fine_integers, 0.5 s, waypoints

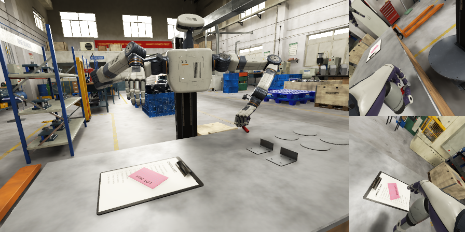R 539 -299 257, 0 0 -100, 100 0 0, 96, tips 15 -12 123, 21 106 124, 4 106 125, -13 107 122, -28 104 102. L 290 265 20, 1 0 -100, -21 98 0, 1, tips 18 -34 106, 19 -57 108, 6 -45 65, -10 -42 59, -22 -41 53. Base. Camera 1259 -257 349, -97 12 -22, 13 99 -5
53937,-29854,25699,-22214,-22214,-1,9600,1494,-1203,12307,2111,10564,12424,395,10632,12533,-1255,10668,12163,-2810,10437,10222,29034,26467,2016,-3352,31179,69,144,1759,-3408,10609,1882,-5652,10778,646,-4452,6532,-981,-4152,5868,-2184,-4085,5328,0,0,0

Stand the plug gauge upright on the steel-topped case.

53942,-29868,25689,-22220,-22212,8,9600,1492,-1200,12307,2112,10562,12425,393,10631,12533,-1256,10666,12164,-2810,10436,10223,29649,25916,7162,-3491,31249,-1,0,1760,-3687,10449,1947,-5266,10581,646,-4469,6535,-984,-4168,5844,-2129,-4006,5388,1,-5,0
